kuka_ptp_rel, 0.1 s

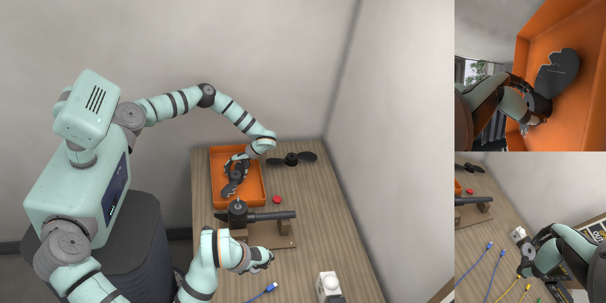R joints 62 45 -12 111 107 -131 71, 519 -184 313, 0 0 -100, 90 43 0, 16, tips 15 19 91, 15 58 92, 6 38 53. L joints 72 64 -92 70 -96 116 -47, 418 353 29, -9 -43 -90, 98 -21 1, 51, tips 11 -6 105, 18 -70 105, 3 -69 105. Torso joints 236. Base. Camera 506 -591 1139, -9 69 -72, 99 13 0

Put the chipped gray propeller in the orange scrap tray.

R: PTP_REL {A1 -0.01, A2 0.03, A3 0.00, A4 0.06, A5 0.03, A6 0.00, A7 0.04}
R: GRIP(0.5)
L: PTP_REL {A1 0.87, A2 0.95, A3 -0.28, A4 0.56, A5 -0.16, A6 0.98, A7 -0.59}
L: GRIP(59.4)
L: SET_thumb({thumb_x -0.1, thumb_y 3.3, thumb_z 0.0})
L: SET_index({index_x 0.0, index_y -5.1, index_z -0.1})
L: SET_middle({middle_x 0.0, middle_y -5.2, middle_z -0.1})
